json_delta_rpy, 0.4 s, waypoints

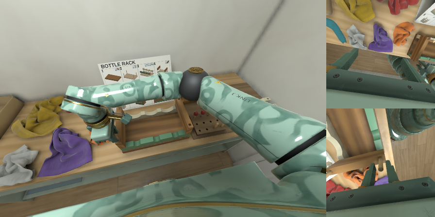R 334 142 183, 0 0 -100, -100 -1 0, 26. L 450 458 419, 0 0 -100, 0 -100 0, 110. Base. Camera 123 -14 596, 59 -12 -80, -20 -98 0

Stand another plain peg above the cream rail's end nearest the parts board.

{"right": {"position": {"x": 5.5, "y": -26.0, "z": 41.0}, "rotation": {"roll": 0.1, "pitch": -0.1, "yaw": -0.1}}, "left": {"position": {"x": -0.6, "y": -0.7, "z": -0.2}, "rotation": {"roll": 0.1, "pitch": 0.1, "yaw": 0.0}}, "base": {"forward": 0.0, "left": 0.4, "turn_left": 0.0}}
